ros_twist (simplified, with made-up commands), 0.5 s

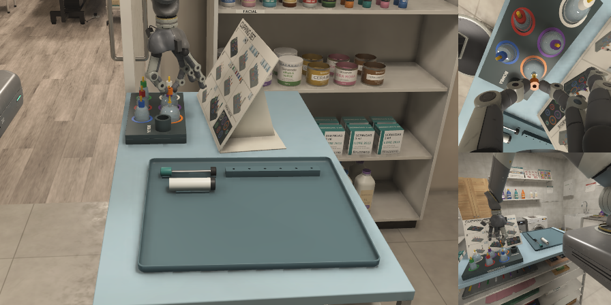R 502 391 131, 2 2 -100, 85 53 3, 12, tips 0 -19 175, 30 98 176, 0 16 177, -30 95 177. Base. Camera 546 -1118 703, 8 88 -46, 100 -7 3

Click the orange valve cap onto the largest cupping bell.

twist: {linear: {x: -0.002, y: 0.002, z: -0.020}, angular: {x: 0.02, y: -0.05, z: 0.00}}
gripper: {position: 0.000}
thumb: {thumb_x: 0.000, thumb_y: 0.000, thumb_z: 0.000}
index: {index_x: 0.000, index_y: 0.000, index_z: 0.000}
middle: {middle_x: 0.000, middle_y: 0.000, middle_z: 0.000}
ring: {ring_x: 0.000, ring_y: 0.000, ring_z: 0.000}
cmd_vel: {linear: {x: 0.000, y: 0.000}, angular: {z: 0.000}}
